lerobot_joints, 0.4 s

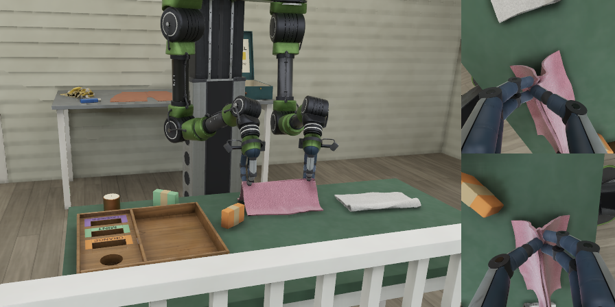R joints -20 -7 124 -21 -83 -150, 446 -133 94, 0 0 -100, -97 24 0, 0, tips 0 -2 143, 12 15 144, -12 11 147. L joints -17 2 115 13 -78 161, 495 67 94, 0 0 -100, 79 -61 1, 0, tips 0 -2 140, 12 -14 146, -12 -14 145. Torso joints 629. Base. Camera 1593 -803 575, -85 44 -28, 45 89 3
{"right_j1.pos": -19.6, "right_j2.pos": -7.1, "right_j3.pos": 124.5, "right_j4.pos": -21.1, "right_j5.pos": -82.6, "right_j6.pos": -150.2, "right_grip.pos": 0, "right_thumb_x.pos": 0.0, "right_thumb_y.pos": -1.8, "right_thumb_z.pos": 143.4, "right_index_x.pos": 11.5, "right_index_y.pos": 14.9, "right_index_z.pos": 144.4, "right_middle_x.pos": -11.5, "right_middle_y.pos": 10.6, "right_middle_z.pos": 146.8, "left_j1.pos": -17.1, "left_j2.pos": 1.8, "left_j3.pos": 114.9, "left_j4.pos": 13.5, "left_j5.pos": -78.4, "left_j6.pos": 161.3, "left_grip.pos": 0, "left_thumb_x.pos": 0.0, "left_thumb_y.pos": -2.4, "left_thumb_z.pos": 140.5, "left_index_x.pos": 11.5, "left_index_y.pos": -14.5, "left_index_z.pos": 146.2, "left_middle_x.pos": -11.5, "left_middle_y.pos": -13.5, "left_middle_z.pos": 144.9, "t1.pos": 629.3, "forward.pos": 0.0, "left.pos": 0.0, "turn_left.pos": 0.0}

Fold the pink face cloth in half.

{"right_j1.pos": -22.3, "right_j2.pos": -6.6, "right_j3.pos": 133.3, "right_j4.pos": -22.5, "right_j5.pos": -92.5, "right_j6.pos": -151.8, "right_grip.pos": 0, "right_thumb_x.pos": 0.0, "right_thumb_y.pos": 19.6, "right_thumb_z.pos": 129.6, "right_index_x.pos": 11.5, "right_index_y.pos": 2.6, "right_index_z.pos": 139.5, "right_middle_x.pos": -11.5, "right_middle_y.pos": -11.6, "right_middle_z.pos": 136.3, "left_j1.pos": -17.3, "left_j2.pos": 1.7, "left_j3.pos": 124.4, "left_j4.pos": 13.0, "left_j5.pos": -87.8, "left_j6.pos": 163.6, "left_grip.pos": 0, "left_thumb_x.pos": 0.0, "left_thumb_y.pos": -18.4, "left_thumb_z.pos": 131.5, "left_index_x.pos": 11.5, "left_index_y.pos": 3.7, "left_index_z.pos": 138.0, "left_middle_x.pos": -11.5, "left_middle_y.pos": 0.9, "left_middle_z.pos": 138.4, "t1.pos": 629.1, "forward.pos": 0.0, "left.pos": 0.0, "turn_left.pos": 0.0}
